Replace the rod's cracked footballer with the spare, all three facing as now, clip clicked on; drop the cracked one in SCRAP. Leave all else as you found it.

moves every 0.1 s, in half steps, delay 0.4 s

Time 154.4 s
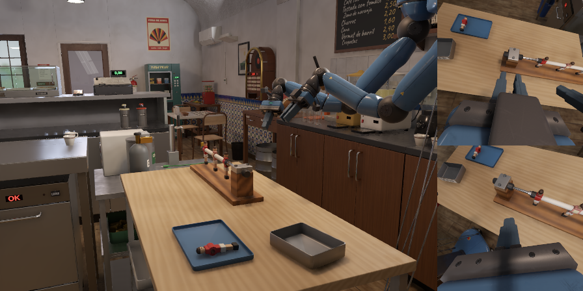C511 R545555638463577448419500558000e639530640 L559541602432569475465500594019e645528557

B535454499
B535454500
B535454500
B535454500
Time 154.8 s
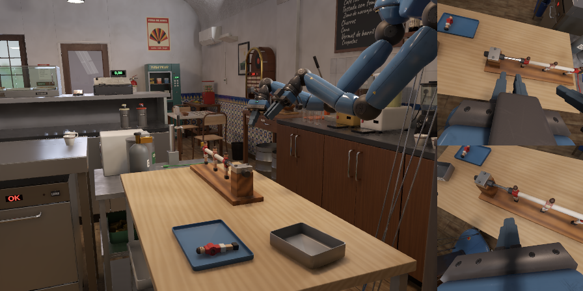C511 R532555660462577448419500558000e626530662 L546541623432569475466500594019e631528578

B534455500
B533456500
B533457500
B532458500
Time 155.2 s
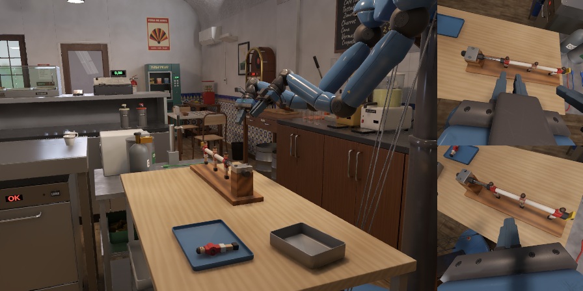C511 R518555682463577448419500558000e612530684 L532541646432569475466500594019e618528601

B531460500
B530462500
B528464500
B526465500
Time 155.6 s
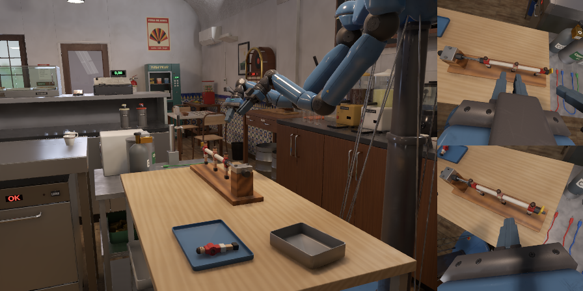C511 R505555703463576448419500558000e599530704 L520541667432569475466500594019e605528621

B525467500
B523470500
B521473499
B519475499
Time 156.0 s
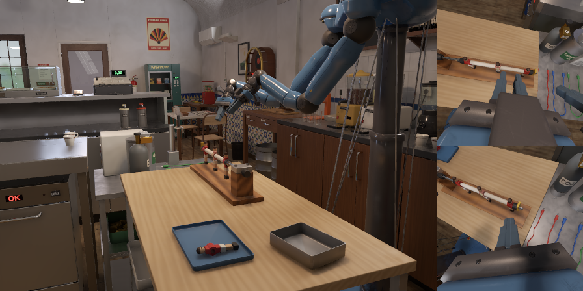C511 R494555721463577448419500558000e588530722 L508541684433570475466500594019e594528639

B517478500
B514481501
B512484500
B510487500
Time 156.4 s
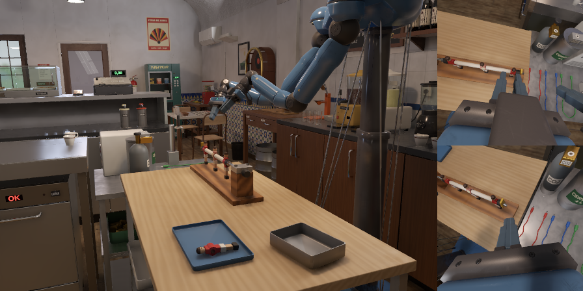C511 R486555735462576448419500558000e580530736 L500541698432569475466500594019e586528653

B508490500
B505493500
B502496500
hold
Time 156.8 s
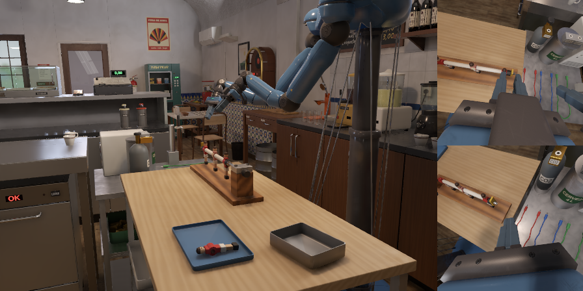C511 R481555742463576448419500558000e575530744 L495541706432569475466500594019e581528660

hold
hold
R501506499e500506500 L501506499e500506500
R499520501e500518500 L499520501e500518500
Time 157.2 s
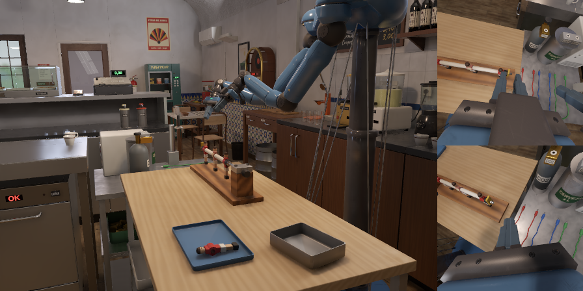C511 R480555744463576448419500558000e574530746 L494541708432569475466500594019e580528663

R499532501e500532500 L499532501e500532500
R499542501e500540500 L499540501e500540500
R500550500e501542499 L500550500e501544499
R501548499e501542499 L501548499e501542499
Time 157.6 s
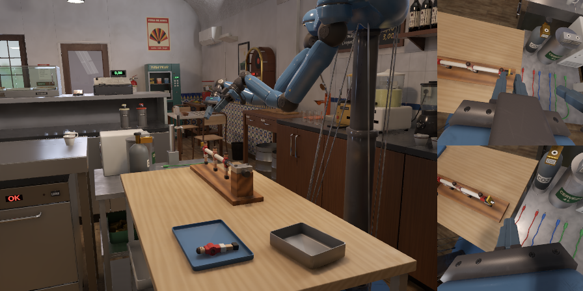C511 R480557744462577448419500558000e574531746 L495543707432569475466500594019e580530662

R501540499e500540500 L501542499e500540500
R501536499e500540500 L501538499e500540500
R500538500e500540500 L500538500e500540500
R500540500e500540500 L500538500e500540500
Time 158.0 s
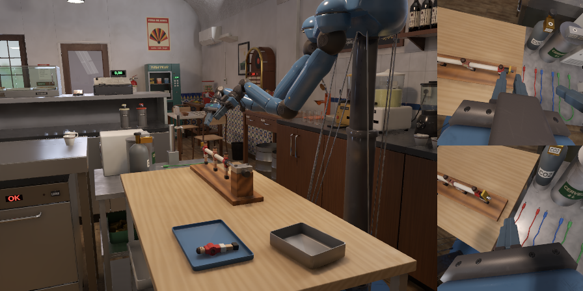C511 R480568744463577448419500558000e574541746 L494554708432569475466500594019e580539662

R500538500e500540500 L500538500e500540500
R500536500e500540500 L500538500e500540500
R500538500e500540500 L500538500e500540500
R501538499e500540500 L501538499e500540500
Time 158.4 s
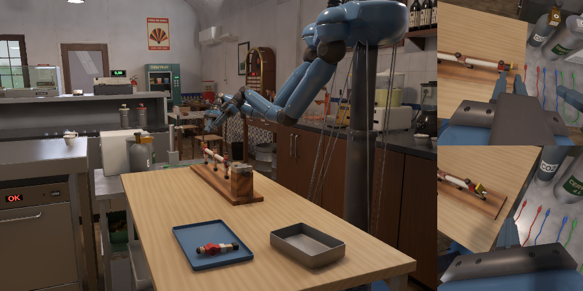C511 R480577744462577448419500558000e574550746 L494563708432569475466500594019e580548662

R503538500e500540500 L501538499e500540500
R500538500e500540500 L500538500e500540500
R500532500e499540501 L500532500e499538501
R500520500e497532500 L500520500e497530503
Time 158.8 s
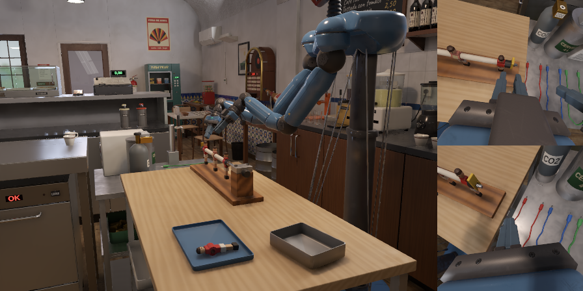C511 R480585744462577448419500558000e574559746 L494572708432569475466500594019e580557662

R500508500
hold
L503500500
hold
